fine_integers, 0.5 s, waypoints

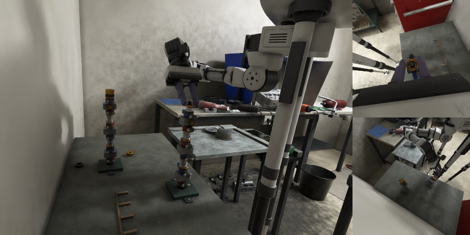R 346 342 1073, -60 36 -71, 52 86 0, 31. Base. Camera 34 835 1167, 57 -78 -25, -79 -60 8
34606,34169,107301,-6360,-22865,-2631,3057,0,0,0

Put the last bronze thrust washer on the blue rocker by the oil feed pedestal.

34625,34167,105868,-6551,-22853,-2733,106,-4,-26,-1
